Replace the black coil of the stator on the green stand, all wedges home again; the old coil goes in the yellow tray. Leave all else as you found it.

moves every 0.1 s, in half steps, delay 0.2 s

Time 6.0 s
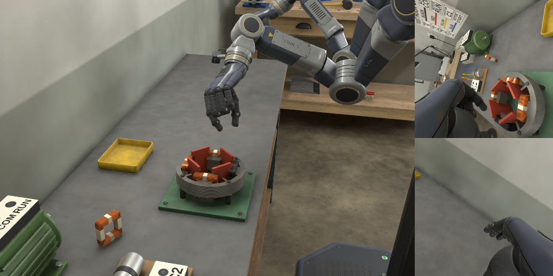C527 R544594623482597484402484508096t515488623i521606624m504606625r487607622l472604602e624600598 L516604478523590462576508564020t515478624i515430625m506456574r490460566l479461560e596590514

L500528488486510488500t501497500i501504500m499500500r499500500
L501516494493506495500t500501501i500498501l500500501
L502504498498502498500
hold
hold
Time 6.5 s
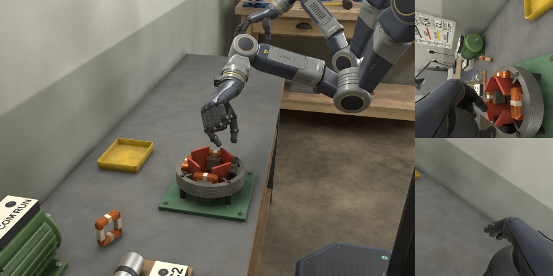C527 R544594623482597484402484508096t515488623i521606624m504606625r487607622l472604602e624600598 L515612474528580446584507554016t515475624i516432625m506457574r490460566l478461560e598594509

L502500498
Ll501500500
hold
L503498495
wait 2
L502502500
L500516500
L500532502t500496500i499504500
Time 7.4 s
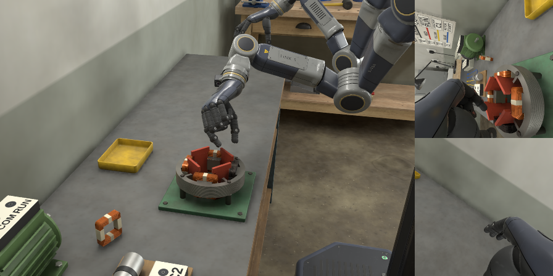C527 R544594623482597484402484508096t515488623i521606624m504606625r487607622l472604602e624600598 L515612474528580446584507554018t515476625i516430626m506457574r490460566l479461560e598594509

L502536500t500494499i500505499l500500499
L502532500500500502500t500496500i500504500
L502522500t500495500i500505500
L502510500t500496500
Lt500495500i500506500
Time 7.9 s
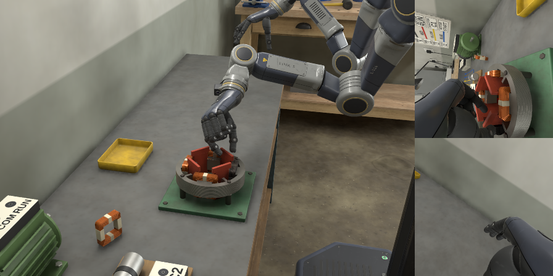C527 R544594623482597484402484508096t515488623i521606624m504606625r487607622l472604602e624600598 L515619474528580446584507554011t515472624i516434625m506457574r490460566l479461559e600596507

L502500498t500495500i501506500l500500501
Lt500495500i501506500
Lt500495500i501506500
Lt500495500i500506500l501500500
Lt500495500i501506500
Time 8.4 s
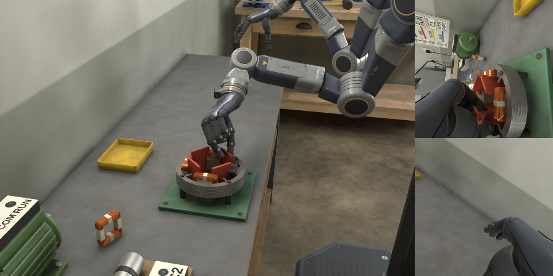C527 R544594623482597484402484508096t515488623i521606624m504606625r487607622l472604602e624600598 L515621475527580446584507554002t515466625i516441626m506457574r490460566l478461560e600596506

Lt500497499
Lt501493497i502509496m501500498r501500498l500500498
Lt501489495i501512495m501500497r501500497
Lt501488495i501512495m500500497l501500497
L502496498t501488496m500500497r500500497
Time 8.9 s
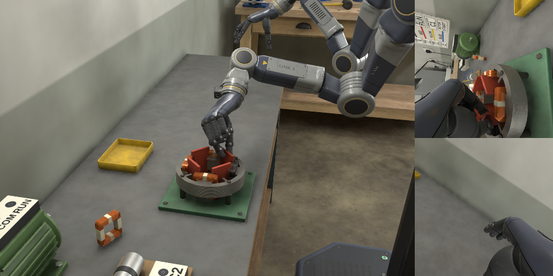C527 R544594623482597484402484508096t515488623i521606624m504606625r487607622l472604602e624600598 L515621475527580446584507554000t515463625i517446626m506457573r490460565l479461559e600596506

L502484498m500500497r500500497l501499497
L501466496m500500497
L501448496m500500497r500500497l500500498
L502434498m500500497l500500498
L504424499m500500497r499499497l500500498
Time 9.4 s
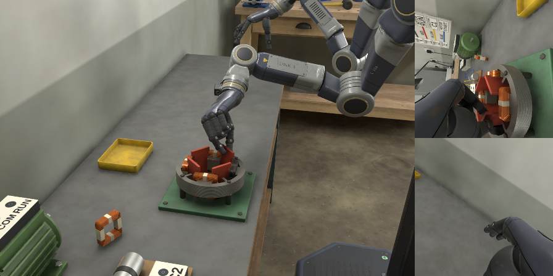C527 R544594623482597484402484508096t515488623i521606624m504606625r487607622l472604602e624600598 L515619474527580446584507554000t515462624i516446626m506456569r491460561l479460555e599595507

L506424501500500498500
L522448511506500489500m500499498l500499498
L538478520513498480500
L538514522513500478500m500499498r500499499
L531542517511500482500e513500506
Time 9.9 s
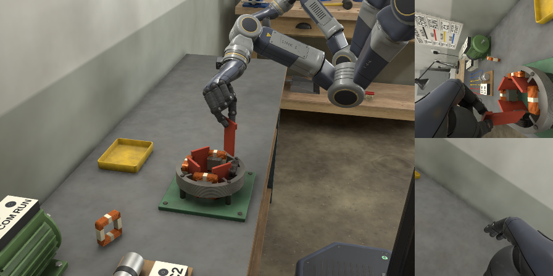C527 R544594623482597484402484508096t515488623i521606624m504606625r487607622l472604602e624600598 L517600475530580448584503554000t515462624i516446626m506456565r490459557l479460552e595591513

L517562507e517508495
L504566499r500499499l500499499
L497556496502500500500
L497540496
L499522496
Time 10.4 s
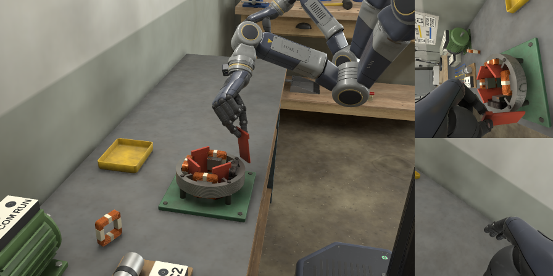C527 R544594623482597484402484508096t515488623i521606624m504606625r487607622l472604602e624600598 L524611480540579454584489554000t515462624i516446626m506455563r490458556l478459551e599592512

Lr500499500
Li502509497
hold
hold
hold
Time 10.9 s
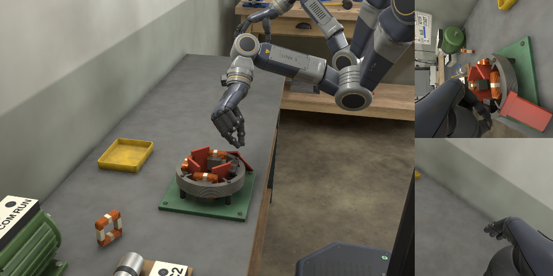C527 R544594623482597484402484508096t515488623i521606624m504606625r487607622l472604602e624600598 L523617479540579455584488554000t515459623i517449625m506455563r490457556l478458550e599593511

L502498502502508500500t501495498i500505497m500500501l500500501
L501496504504516497500t500510501i498489501m500501505r500501502l501502502
L499494506503524495500t500527502i498473502m500501509r500501505l501503505
L500494510505532495500t500532501i498469501m500501509r500502506l501502508
L500494512507536495500t500524500i499475500
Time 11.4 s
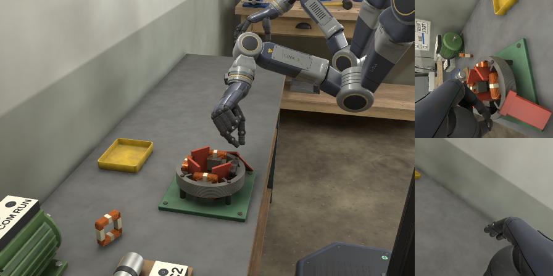C527 R544594623482597484402484508096t515488623i521606624m504606625r487607622l472604602e624600598 L523616480538580453587486546000t515464624i517444625m506456566r490458557l478459552e601594510

L500494510507536495500i500487499m500500503
L500496510507534495500r500500502
L499496508505534495500
L499498508507536493500r500500502
L500500510507536493500r500500502e509504492
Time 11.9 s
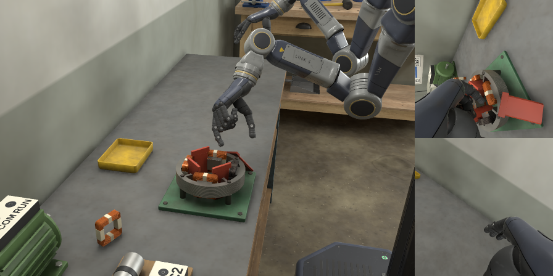C527 R544594623482597484402484508096t515488623i521606624m504606625r487607622l472604602e624600598 L522615483525581447597480515043t515493625i515413626m506456574r490459563l479461559e605597506

L499500508507534495500e507504493
L499500508507534495500r500501501e506506489
L499502508507534495500e504506487
L499504508507536495500e502506488
L501506508507536495500
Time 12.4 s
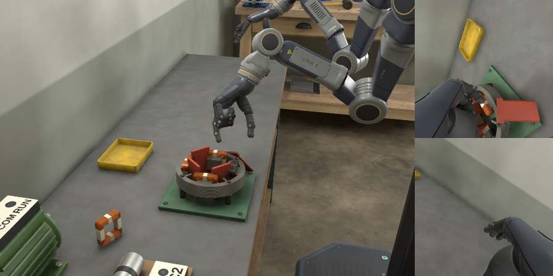C527 R544594623482597484402484508096t515488623i521606624m504606625r487607622l472604602e624600598 L521615486512583445595474480044t515493625i515413626m506456574r490460566l479461559e607599503

L499506508507534495500
L499506508507534493500
L499504506505534495500
L501504504506526497500
L501502504504518497500
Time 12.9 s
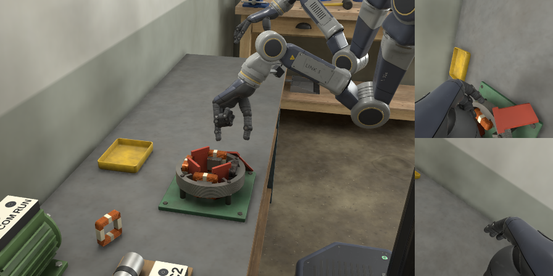C527 R544594623482597484402484508096t515488623i521606624m504606625r487607622l472604602e624600598 L520617489499586449581471449044t515493625i515413626m506456574r490460566l479461559e607600499

hold
L502500500502502500500
hold
L502500498
L501502496
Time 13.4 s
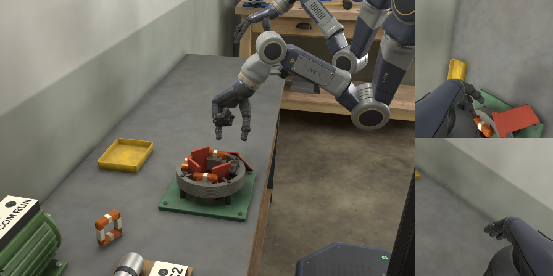C527 R544594623482597484402484508096t515488623i521606624m504606625r487607622l472604602e624600598 L520618490494587451574471439044t515493625i515413626m506456574r490460566l479461559e606600498

L500514490502504498500
L501526482501508496500
L500530478501506496500
L501528480
L501524484
L502520486
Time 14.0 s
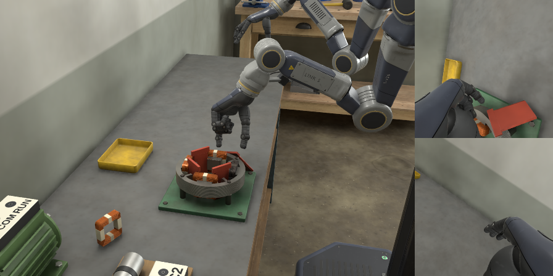C527 R544594623482597484402484508096t515488623i521606624m504606625r487607622l472604602e624600598 L519622487494588452571470436044t515493625i515413626m506456574r490460566l479461559e607601496

L501512492
hold
hold
Lt500497500i500503500
L502500498
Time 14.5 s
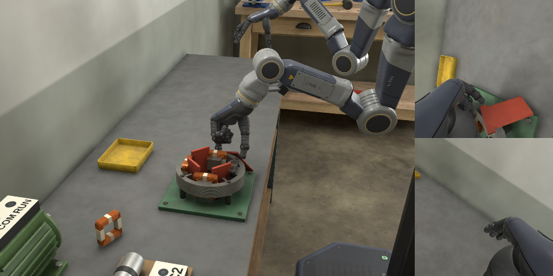C527 R544594623482597484402484508096t515488623i521606624m504606625r487607622l472604602e624600598 L519627485495588452571470436042t515492625i515415626m506456574r490460566l479461559e608602493

Lt500497500i500504500
Lt500497500i500504500
Lt500497500i500504500
Lt500497500i500504500
Lt500497500i500505500
Lt500497500i500505500
Lt500496500i500506500
Lt500496500i500502500
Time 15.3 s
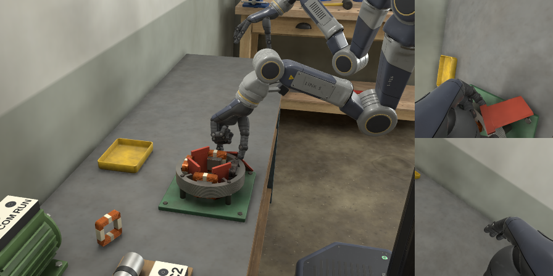C527 R544594623482597484402484508096t515488623i521606624m504606625r487607622l472604602e624600598 L519627484495588452571470436033t515487625i516422626m506456574r490460566l479461559e608602493

Li500504499
Lt500492499i500508498m500500498r500499498l500500498
Lt501489499i501512498m500500497r500500497
Lm500500497l501500497
Lt501488498i501509498m500500497r500500497
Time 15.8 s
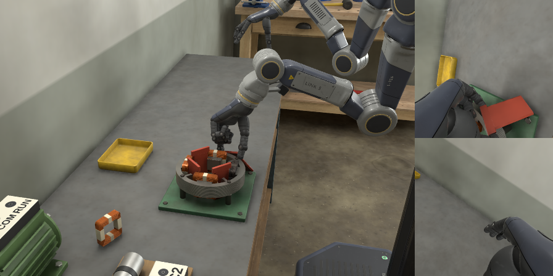C527 R544594623482597484402484508096t515488623i521606624m504606625r487607622l472604602e624600598 L519627484495588452571470436028t515485625i515427625m506456573r490460565l479461558e608602493

Lt500488498i500507499m500500497r500500497l501499498
L500500498t500489498i500506499m500500497r500500497l500500498
Lm500500497r500500497l500500498
Lt500490499i500503500m500500497l500500498
Lt501491499i500503500m500500497r500499497l500499498
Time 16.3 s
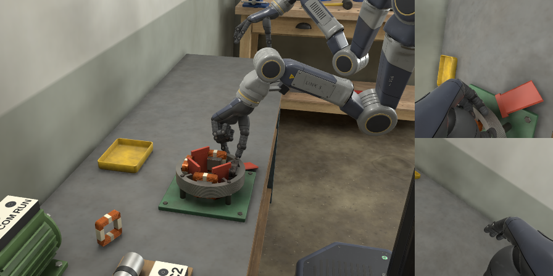C527 R544594623482597484402484508096t515488623i521606624m504606625r487607622l472604602e624600598 L519626484495588452571469436012t515476623i516441623m507456568r491460560l479460555e608602493

Lt501490499i500504500m500500497l500499498
L500500500t501492498i500503499
L501490506t501497499i500496501m500500502r500501502l501500501
L506484511504504499500t500507501i499486502m500500507r500501506l501501506
L515488518512508498500t499513502i498482503m500500506r499501505l500501505
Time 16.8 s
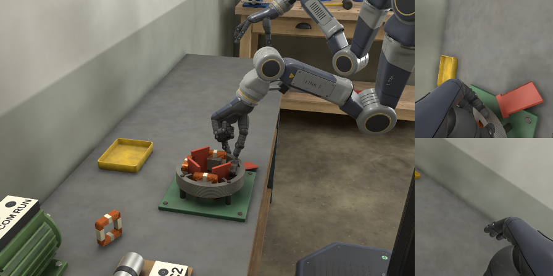C527 R544594623482597484402484508096t515488623i521606624m504606625r487607622l472604602e624600598 L519626485495588452571469436003t516468623i517445623m507456563r491459557l479459552e608602493

L521498519518514497500
L523508519521518494500m500500502r500500502l500500502
L523516517525520494500i500498500m499500505r500500502l500500502
L520520511525518494500r500500502
L513520506523516494500m500500502r500500502
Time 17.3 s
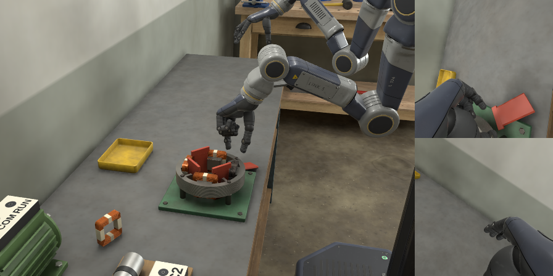C527 R544594623482597484402484508096t515488623i521606624m504606625r487607622l472604602e624600598 L523625491493594466562477425024t515480624i515426626m507457571r490460563l479460558e609603492

L509518503517514495500m500500501l500501501
L506512499512510498500r500499501
hold
L502500498
hold
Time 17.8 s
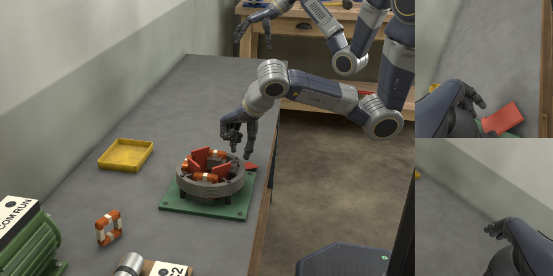C527 R544594623483597484402484508096t515488623i521606624m504606625r487607622l472604602e624600598 L526630493493598482551488415025t515481624i515425626m506457574r490460566l478461560e610603488

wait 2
Lt500505501i500494501
Lt500515501i500483501
Lt500524500i500475499
Lt500525498i500477497
Lt500517497
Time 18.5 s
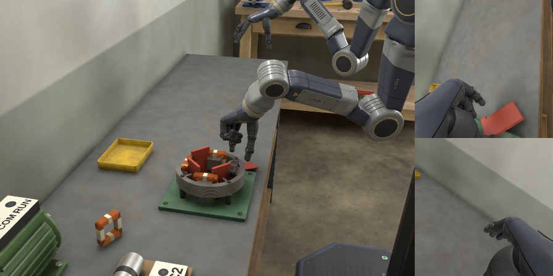C527 R544594623482597484402484508096t515488623i521606624m504606625r487607622l472604602e624600598 L526630492493598482551488415041t515490626i515413627m506457575r490460566l478461560e610603488

Li500494498
hold
hold
hold
L502510498t500488502i500513502
L501520496t500484500i500518497
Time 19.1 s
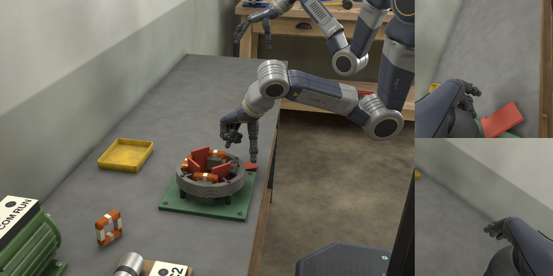C527 R544594623482597484402484508096t515488623i521606624m504606625r487607622l472604602e624600598 L526630492493598482551488415071t515512623i515395624m506457575r490460566l478461560e610603488

L501524494t500484496i500516495
L499522494t501488491i501513485
L499520494t502488484i501508488
L501520496t500494491
L502512498t500495492i500502496
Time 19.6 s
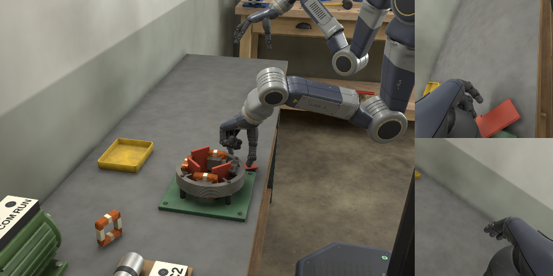C527 R544594623482597484402484508096t515488623i521606624m504606625r487607622l472604602e624600598 L526635492493598482551488415041t515493620i515416618m506457575r490460566l478461560e611604486

Lt499499499i500502500m500500499
Lt500496499i500504499m500500497r500500498l501499498
Lt500499500i500500499m500499500r500501500l501500500
Lt500497499i500502499m500500499r500500499l500500499
Lt500501498i500498499m500500502r500500501l500500501
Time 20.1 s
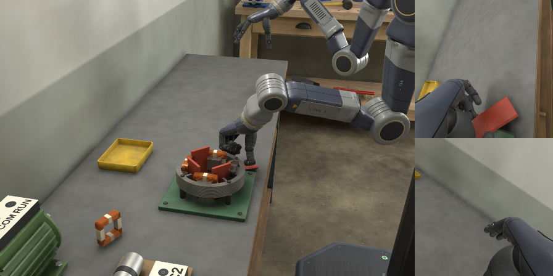C527 R544594623482597484402484508096t515488623i521606624m504606625r487607622l472604602e624600598 L525638491493598482551488415029t516484609i516424609m506457573r490460565l479461559e612604485

Lm500500501
hold
L502500498500500498500t500502502i500498502
L501510496499500496500t500502502
L499518494499500496500e492496515
L499520494
L501516496
L501508496
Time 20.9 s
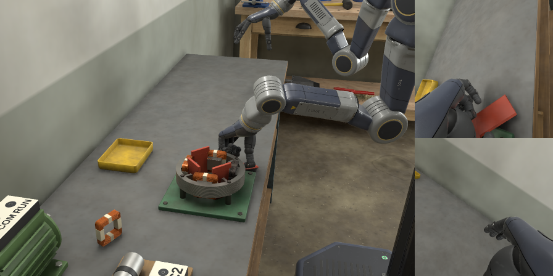C527 R544594623482597484402484508096t515488623i521606624m504606625r487607622l472604602e624600598 L525640491495598482551487415032t516486609i516420609m506456574r490460566l479461560e611604487

L502502498
hold
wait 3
L502500498
L502504498
L502506498
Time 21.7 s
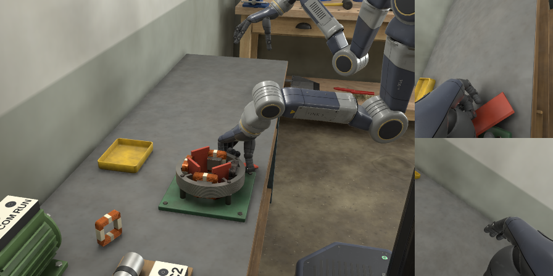C527 R544594623482597484402484508096t515488623i521606624m504606625r487607622l472604602e624600598 L525642490496598482551486415033t516486609i516420609m506456574r490460566l479461560e611604486

L502506500
L500506498
L502500500
hold
L500500500500500500500
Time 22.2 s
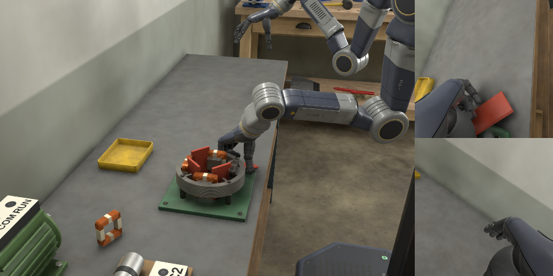C527 R544594623482597484402484508096t515488623i521606624m504606625r487607622l472604602e624600598 L525643490496598481551486415033t516486608i516420609m506456574r490460566l479461560e611604486

hold
L502500498
hold
Lt500499499i500501499
Lt500495498i500505498
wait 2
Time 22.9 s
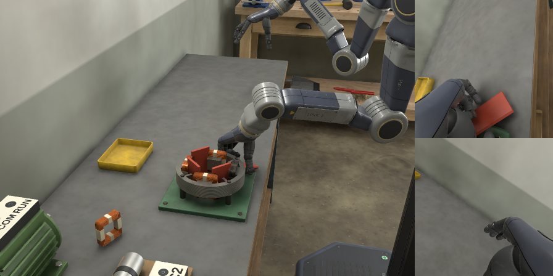C527 R544594623482597484402484508096t515488623i521606624m504606625r487607622l472604602e624600598 L525643490496598481551486415032t516486609i516420609m506456574r490460566l479461560e611604486

Lt501495499i501505500
hold
Lt501497500i501505500
Lt500501500i500502499m500500499
Lt500499499i500503498m500500497r500500497l500500497
L502504498t500498499l501500497
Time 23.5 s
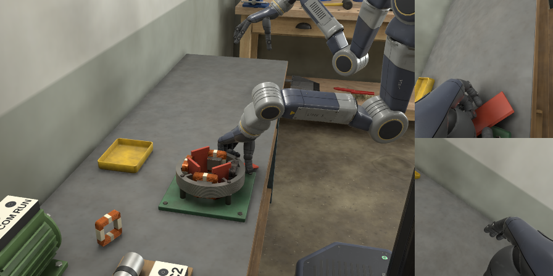C527 R544594623482597484402484508096t515488623i521606624m504606625r487607622l472604602e624600598 L525643490496598481551486415022t517479606i517427608m506456574r490460566l479461560e611604486

Lt500496499i500503499m500500497r500500497
Li501504500m500500497r500500497l501499498
Lt500497500m500500497l500500498
Li501505499m500500497r500500497l500500498
Lm500500497r500500497l500500498
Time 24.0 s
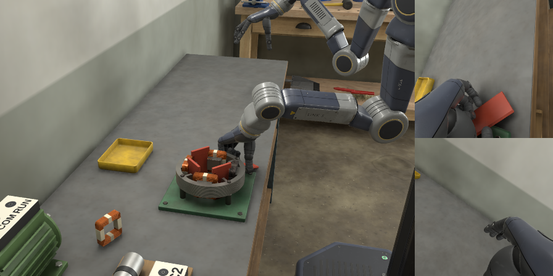C527 R544594623482597484402484508096t515488623i521606624m504606625r487607622l472604602e624600598 L525643490496598481551486415022t517479606i517428607m506456570r490460562l479460556e611604486

hold
Lm500500497r500499498l500499498
hold
hold
L502502498m500499500r499498499
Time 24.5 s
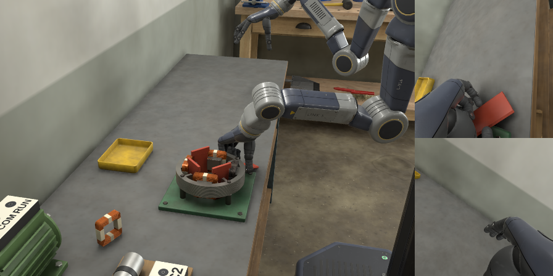C527 R544594623482597484402484508096t515488623i521606624m504606625r487607622l472604602e624600598 L525643490496598481551486415022t517479606i517428607m506456565r490459558l479460553e611604486

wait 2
L502496498
L502492498
L500488500
L502486500
L502486500
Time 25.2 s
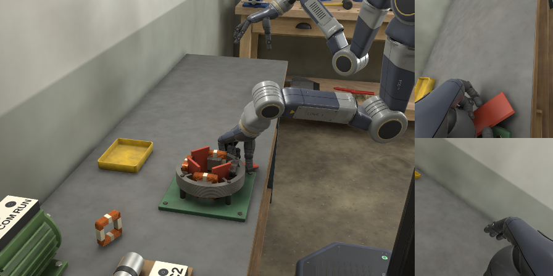C527 R544594623483597484402484508096t515488623i521606624m504606625r487607622l472604602e624600598 L525642490496598481551486415022t517479607i517428607m506455565r490458557l478459552e611604486

L502488500
L502492500
hold
hold
L511498504
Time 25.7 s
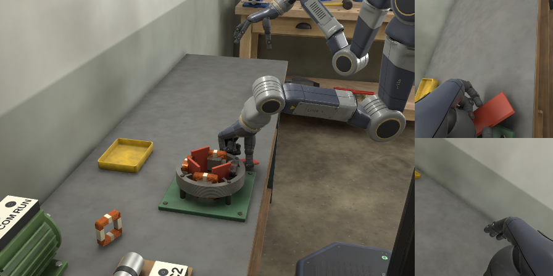C527 R544594623482597484402484508096t515488623i521606624m504606625r487607622l472604602e624600598 L525639490496598481551486415022t517479607i517428607m506455565r490458557l478459552e610604487

L520498511497500505500
L519494505492500513500
L512488498491500522500
L507486493490498528500
L505486491489498530500
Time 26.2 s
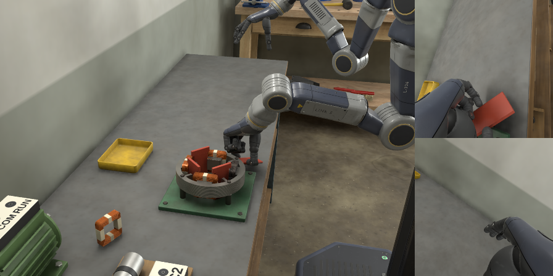C527 R544594623483597484402484508096t515488623i521606624m504606625r487607622l472604602e624600598 L528638491489597477552486416022t517479607i517428607m506455565r490458557l478459552e616605479

L505488491487500531500
L507488491487500531500
L506488489487500531500
L504488489486500529500
L502488488486500529500
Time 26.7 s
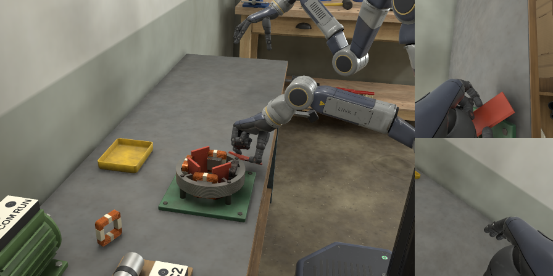C527 R544594623483597484402484508096t515488623i521606624m504606625r487607622l472604602e624600598 L528634488463587466556491417022t517479607i517428607m506455565r490458557l478459552e626601450

L502490486484500529500
L500490486484500529500
L500490486484500527500
L500492488486500525500
L498492486485500523500
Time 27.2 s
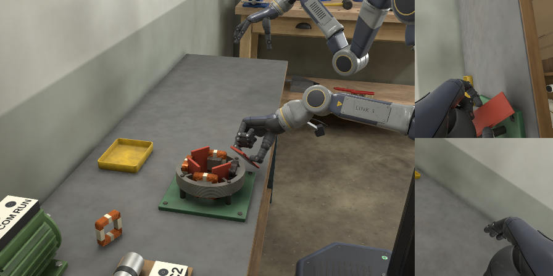C527 R544594623483597484402484508096t515488623i521606624m504606625r487607622l472604602e624600598 L527631485444570456557495418022t517479607i517428607m506455565r490458557l478459552e633595441

L495492485484500525500
L497494484482500527500
L498494486482500527500
L498496486482500527500
L500498488482502527500e514498510
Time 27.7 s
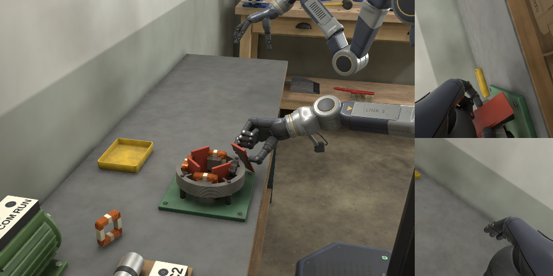C527 R544594623483597484402484508096t515488623i521606624m504606625r487607622l472604602e624600598 L526628481429546447559497419022t517479607i517428607m506455565r490458557l478459552e640594443

L502500489482502527500e504498499
L501500494485500523500
L501498496488500516500
L502498498493500509500
hold
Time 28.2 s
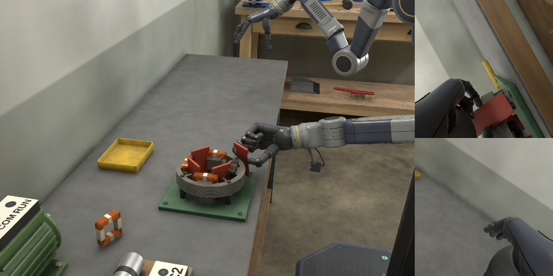C527 R544594623483597484402484508096t515488623i521606624m504606625r487607622l472604602e624600598 L525627478421520442559498419022t517479607i517428607m506455565r490458557l478459552e643593445

hold
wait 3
L500498500
hold
L502498500
hold
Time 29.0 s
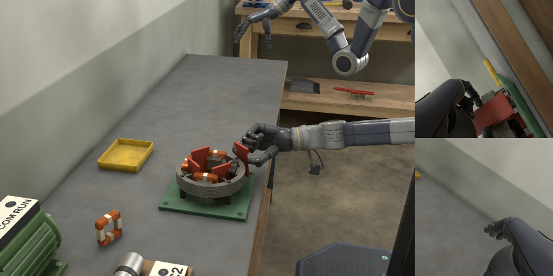C527 R544594623482597484402484508096t515488623i521606624m504606625r487607622l472604602e624600598 L525627478420517442559498419022t517479607i517428607m506455565r490458557l478459552e642594444

hold
L500504498500504500500
L497508496500506500500
L497510496500506500500
L499510496502506500500
L500506498
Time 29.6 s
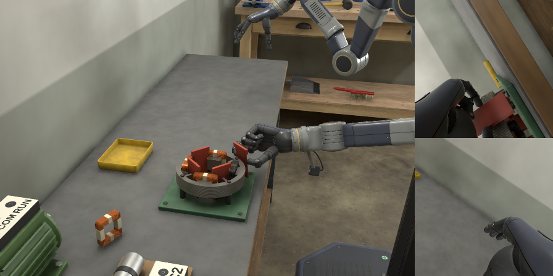C527 R544594623482597484402484508096t515488623i521606624m504606625r487607622l472604602e624600598 L524628478419517444557498418022t517479607i517428607m506455565r490458557l478459552e642593443

L500504498i500503499
Lt500499500i500501500
L502502500500500498500t500501500i500499500
Lt500503500i500498500
Lt499504500i500496500
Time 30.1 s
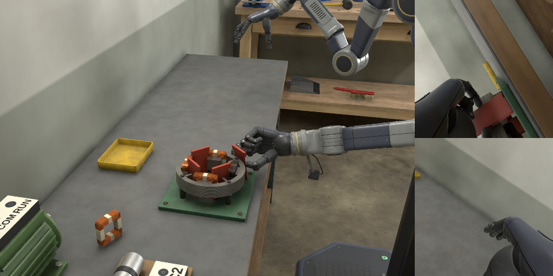C527 R544594623482597484402484508096t515488623i521606624m504606625r487607622l472604602e624600598 L524629478418518446555499416022t516479607i517428608m506455565r490458557l478459552e641593442

Lt500506502i499493502m500501503r500500502l500500502
Lm500501505r500500503l500500503
Li499497501m500500506r500500504l500501503
Lm500500506r500500504l500500502
Lr500503504l500500502
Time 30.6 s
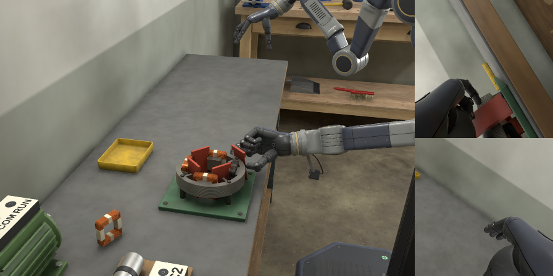C527 R544594623483597484402484508096t515488623i521606624m504606625r487607622l472604602e624600598 L524630478418519446554498416031t516485608i516421609m506456568r490458559l478459554e642593442

Lr500502504
Lm500500501r500501503l500500502
hold
Ll501500501
hold
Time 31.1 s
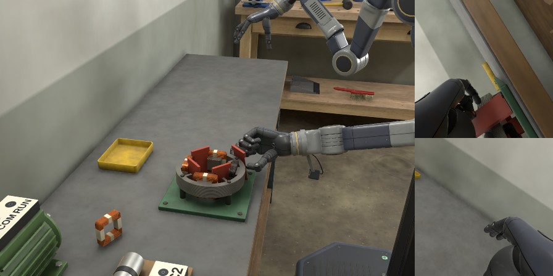C527 R544594623482597484402484508096t515488623i521606624m504606625r487607622l472604602e624600598 L524630478418519446555498416033t516486609i515421609m506456574r490460565l478460558e642593442

Ll501501501
hold
L504498501
L513496508
L522492513502500500500l500500501
L524484512509496492500
L520480509514492486500
L509474505519488481500
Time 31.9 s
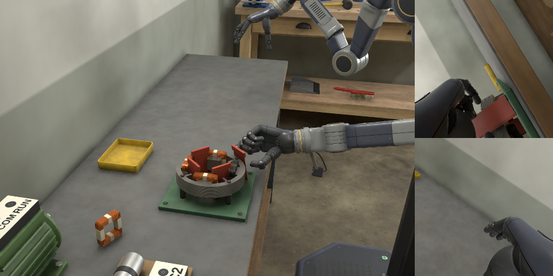C527 R544594623483597484402484508096t515488623i521606624m504606625r487607622l472604602e624600598 L527629480418520446555499416033t516486609i515421609m506456574r490460566l478461559e643592442

L502472500523488478500
L500472498522488476500
L499474496522488476500
L500474498522488476500
L500474498522488476500
